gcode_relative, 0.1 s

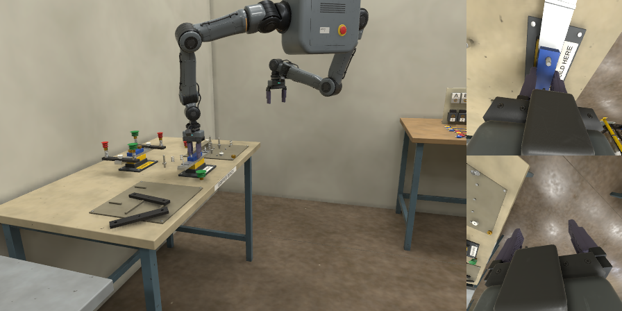R 456 -77 271, 0 0 -100, 0 -100 0, 94. L 245 527 78, 0 0 -100, -70 -71 0, 31. Base. Camera -1309 1064 544, 87 -41 -28, -44 -90 -3

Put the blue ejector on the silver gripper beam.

T2 G91 G1 X0.0 Y0.0 Z0.0 A0.0 B0.0 C0.0 S44.3
